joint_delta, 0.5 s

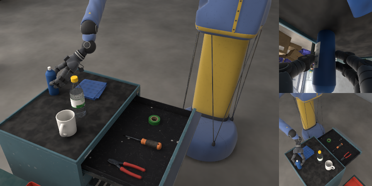R joints 83 71 -108 92 -28 -46 40, 885 -753 175, 64 -49 -59, 60 80 0, 45, tips 0 -35 176, 15 32 178, -15 32 178. Torso joints 771. Camera 1746 127 922, -75 -33 -58, -41 91 2

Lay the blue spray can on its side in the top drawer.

R560539537538406565443485t500521493i500483495m500484495
